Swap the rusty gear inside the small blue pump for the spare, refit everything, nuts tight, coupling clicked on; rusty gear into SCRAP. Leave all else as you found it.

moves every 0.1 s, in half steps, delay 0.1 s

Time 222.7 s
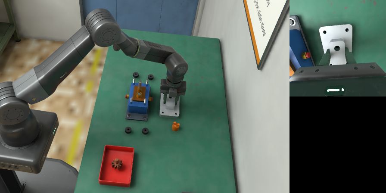C548 R548785499500600500600500491040e474671482

R450390502
R438390503
R426402506
R411416505
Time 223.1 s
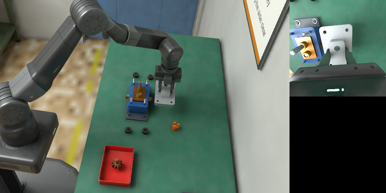C548 R538764499500600500600500491040e462655479

R403432506
R404448505
R422472504
R447496503
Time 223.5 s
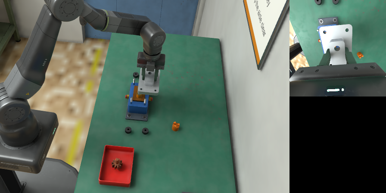C548 R519749501500600500600500491040e444641475

R470516501
R487526500
R496520498
R498506499
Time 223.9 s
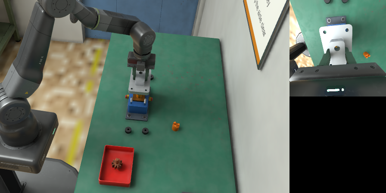C548 R511752502500600500600500491040e441639476

hold
R496494498
hold
hold
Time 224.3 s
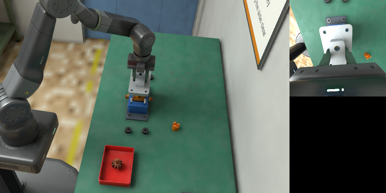C548 R511754502500600500600500491040e441639476

R499498497
R499502497
R498506499
R498506499
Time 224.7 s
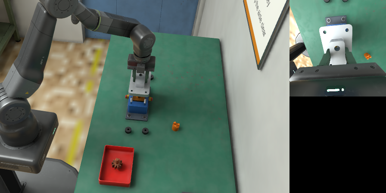C548 R511755502500600500600500491040e442640476

R496506498
R497506496
R496506498
R498506499
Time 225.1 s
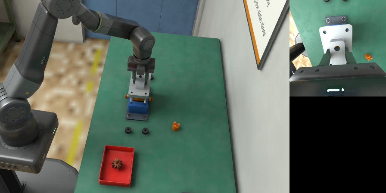C548 R511757502500600500600500491040e443641477

R498506499
R499506497
R497506496
R496506498
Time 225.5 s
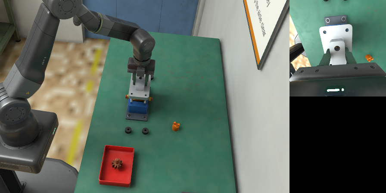C548 R512760502500600500600500491040e444642478

R496506498
R498506499
R498506499
R498506499
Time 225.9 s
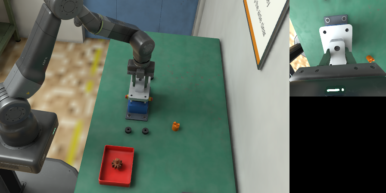C548 R512762502500600500600500491040e445642478

R496506498
R496506498
R498506499
R499506497
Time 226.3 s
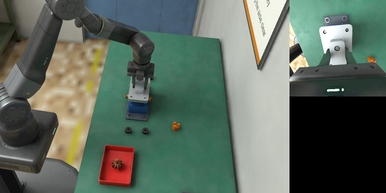C548 R511765502500600500600500491040e446643479

R499504497
R498504499
R498506499
R496506498
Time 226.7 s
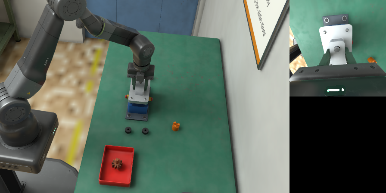C548 R512767502500600500600500491040e447644480

R496506498
R496506498
R498506499
R499506497
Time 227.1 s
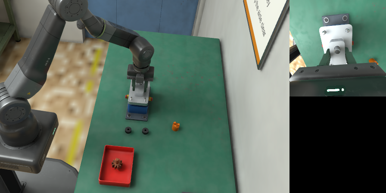C548 R511770502500600500600500491040e448645481

R499506497
R496506498
R496502498
hold
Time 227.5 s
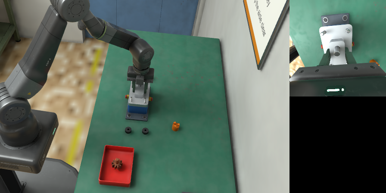C548 R511772502500600500600500491040e450646481

hold
R498496499
hold
hold
hold
R496498498500500500512
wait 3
R499498497
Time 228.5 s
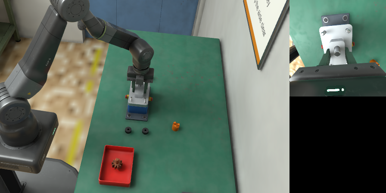C548 R511772502500600500600500491051e450646481

hold
R498492499
R498476499
R497456496
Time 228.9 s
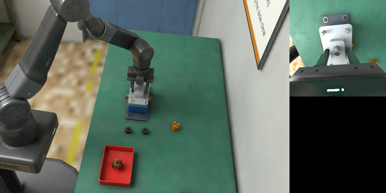C548 R512771502500600500600500491052e449646481

R495442488503498499500
R490446471502488501500
R483472443500466500500
R479498416498446499500
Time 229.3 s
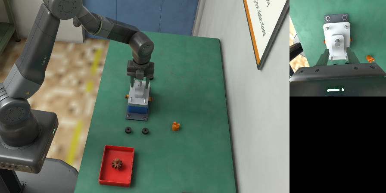C548 R511761499500600501600500495052e444641476

R474514398500434500500
R472528393500432500500
R473550400500436500500
R476566413498444499500
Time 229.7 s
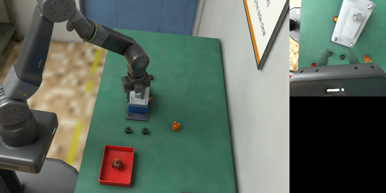C548 R505763479500600501592500540052e442637467

R480572428498454499500
R485564444500466500500
R490544462500478500500
R493524479498486499500
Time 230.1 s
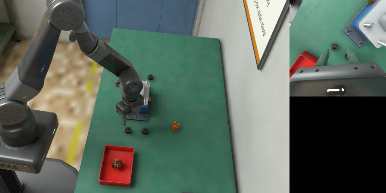C548 R501778463500600501572499569052e451642463

R495508491
hold
hold
R500514500500500500490
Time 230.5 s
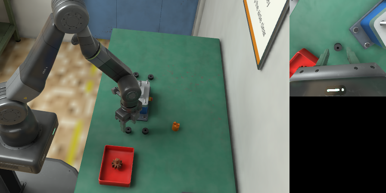C548 R500782460500600500568500573052e453643463

R500530500
R499532502
R497526501
hold
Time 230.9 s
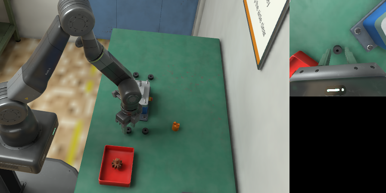C548 R501787460500600500568500573042e457646464

R496502498
hold
hold
R498500499500500500460
R498500499500500500460
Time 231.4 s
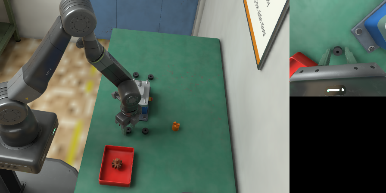C548 R501788460500600500568500573042e458647464

R498498499500500500460
R498498499500500500471
R498494499
R498476499
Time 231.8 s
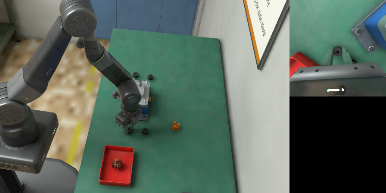C548 R501789460500600500568500573026e459647464

R499452502501496498500
R498426521501478498500
R500410545500458500500
R502406563499440502500
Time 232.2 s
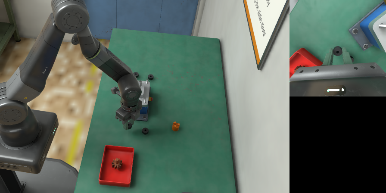C548 R501779462501600500562499578026e451642463

R503412577500428500500
R504426584500420500500
R504444582500420500500
R503474562502440501500
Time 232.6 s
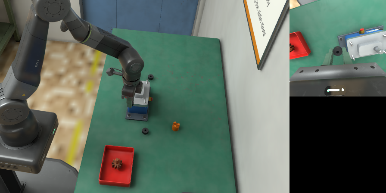C548 R502760478501600500515500599026e438635466

R502500537502464501500
R499520515502484501500
R498528504
R498518499
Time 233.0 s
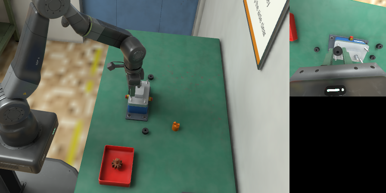C548 R503759488500600500483500599026e438636470

R499504497
hold
hold
hold
R498502499
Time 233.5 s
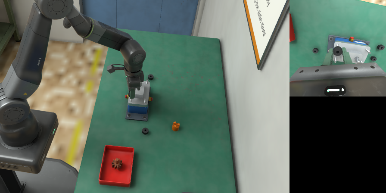C548 R503762488500600501483499599026e440637471

R498506499
R498508499
R499508497
R499508497
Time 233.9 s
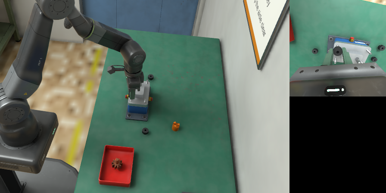C548 R503763488500600500484499599026e440638471

R496508498
R496508498
R498508499
R498508499
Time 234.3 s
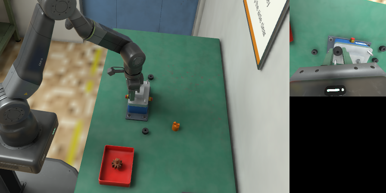C548 R503766488500600500484500599026e442638472

R498508499
R499510497
R499510497
R498506499
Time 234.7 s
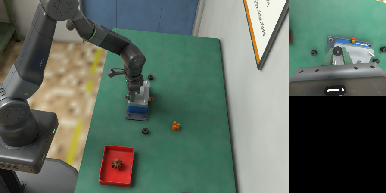C548 R503768488500600500484499599026e443639473

hold
hold
R498502499500548500500
R498502499500596500500
R499502497500616500500
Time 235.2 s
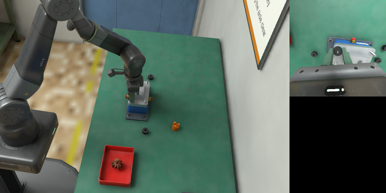C548 R503768488500600500497500600026e444640473

R499502497500618500500
R499502497500618500500
R499502497500618500500
R497502496500618500500
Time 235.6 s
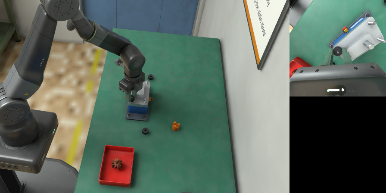C548 R503768488500600501574500567026e444640473

R497502496500618500500
R497502496500618500500
R497502496500618500500
R496502498500618500500
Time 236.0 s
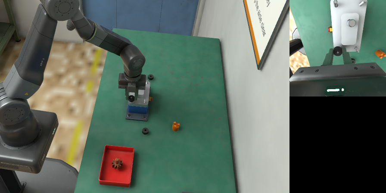C548 R503768488500600500599500485026e444640473

R496502498500618500500
R496502498500618500500
R496502498500618500500
R496502498500618500500
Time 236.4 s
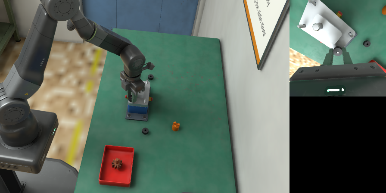C548 R503769488500600500552500414026e444640473

R496502498500618500500
R496502498500618500500
R496502498500618500500
R496502498501620498500
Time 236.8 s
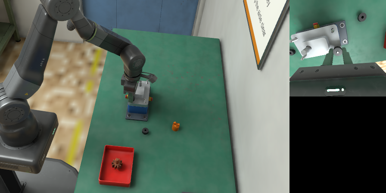C548 R503769488500600500468500405027e444640473

R498502499501618498500
R498502499503618499500
R498502499503618499500
R498502499501618498500
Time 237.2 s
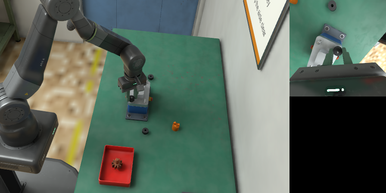C548 R503769488500600500406500465026e444640473

R498502499501618498500
R498502499501618498500
R498502499501610498500
R498502499501570498500
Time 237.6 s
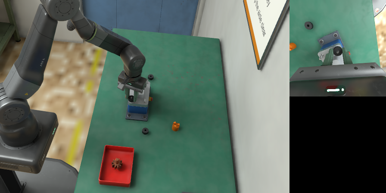C548 R503769488500600500413500550026e444640473

hold
R498502499500506500500
hold
hold
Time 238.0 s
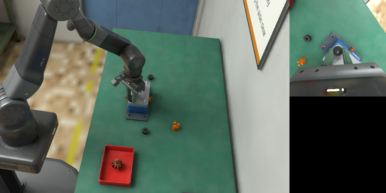C548 R503769488500600500433500574026e444640473

R498498499
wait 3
R498498499500500500510
R498498499500500500508
hold
hold
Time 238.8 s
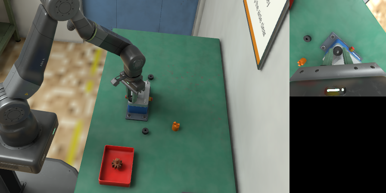C548 R503769488500600500433500574037e444640473

R499498497500496500500
R498494499500462500500
R496490498501420498500
R496486498501396498500
